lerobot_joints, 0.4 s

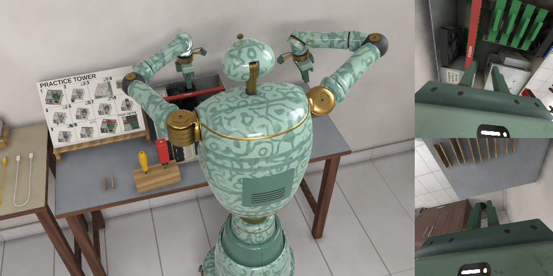R joints 138 63 -127 127 -121 113 -71, 377 -338 1079, 1 -26 -97, 100 2 1, 14. L joints 97 31 -83 90 131 -120 10, 519 150 1058, 1 -1 -100, -100 -1 -1, 36. Torso joints 345. Base. Camera -1016 329 2238, 70 -11 -70, -21 -98 -6
{"right_j1.pos": 138.3, "right_j2.pos": 62.5, "right_j3.pos": -127.2, "right_j4.pos": 126.8, "right_j5.pos": -120.8, "right_j6.pos": 113.3, "right_j7.pos": -70.7, "right_grip.pos": 13, "left_j1.pos": 96.7, "left_j2.pos": 31.3, "left_j3.pos": -82.7, "left_j4.pos": 89.6, "left_j5.pos": 130.5, "left_j6.pos": -119.6, "left_j7.pos": 9.8, "left_grip.pos": 33, "t1.pos": 345.3, "forward.pos": 0.0, "left.pos": 0.0, "turn_left.pos": 0.0}

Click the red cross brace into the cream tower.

{"right_j1.pos": 138.3, "right_j2.pos": 62.5, "right_j3.pos": -127.2, "right_j4.pos": 126.8, "right_j5.pos": -120.8, "right_j6.pos": 113.3, "right_j7.pos": -70.7, "right_grip.pos": 13, "left_j1.pos": 100.5, "left_j2.pos": 33.2, "left_j3.pos": -84.0, "left_j4.pos": 94.6, "left_j5.pos": 135.8, "left_j6.pos": -121.0, "left_j7.pos": 14.1, "left_grip.pos": 33, "t1.pos": 345.2, "forward.pos": 0.0, "left.pos": 0.0, "turn_left.pos": 0.0}
